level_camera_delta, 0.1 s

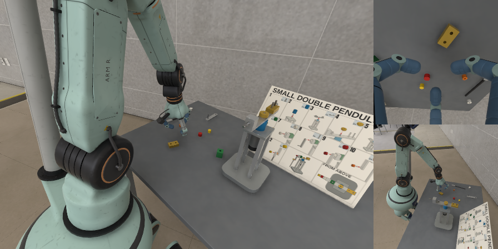R -14 425 606, 13 98 17, -41 -11 91, 46, tips 0 -32 133, 27 16 132, -27 15 132. Base. Camera 529, 2 56 83, 100 -4 0

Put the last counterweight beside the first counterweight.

R474522504500501504501t500499500i500500500m500500500 B500500500
